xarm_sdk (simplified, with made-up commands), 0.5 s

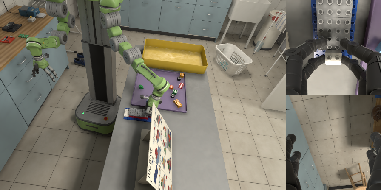R 427 -166 107, 0 0 -100, 0 100 0, 126, tips 18 -74 147, 18 74 147, -18 74 147, -18 -74 147. L 476 592 52, 3 -19 -98, -99 -15 0, 22, tips 19 19 146, 18 -19 147, -18 -20 147, -18 21 147. Base. Camera 1301 673 1044, -69 -11 -71, -24 97 8
right.set_servo_cartesian([427.4, -166.3, 107.0, -179.9, -0.1, 180.0])
right.set_gripper_position(850)
right.move_thumb(18.4, -73.8, 146.7)
right.move_index(18.4, 73.6, 146.7)
right.move_middle(-18.4, 73.6, 146.7)
right.move_ring(-18.4, -73.6, 146.7)
left.set_servo_cartesian([476.1, 592.5, 51.8, 179.8, -11.3, -81.3])
left.set_gripper_position(147)
left.move_thumb(18.5, 18.7, 146.2)
left.move_index(18.4, -19.0, 146.5)
left.move_middle(-18.4, -20.4, 146.7)
left.move_ring(-18.4, 20.8, 146.7)
base.move(0.0, 0.0, 0.0)

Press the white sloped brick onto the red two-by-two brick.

right.set_servo_cartesian([427.2, -166.7, 107.1, -179.9, -0.1, 180.0])
left.set_servo_cartesian([475.5, 591.7, 36.6, 179.8, -11.4, -81.3])
left.set_gripper_position(148)
left.move_thumb(18.5, 19.5, 146.1)
left.move_index(18.4, -19.5, 146.4)
left.move_middle(-18.4, 11.6, 131.5)
left.move_ring(-18.4, -12.8, 131.2)
base.move(0.2, 0.1, 0.0)
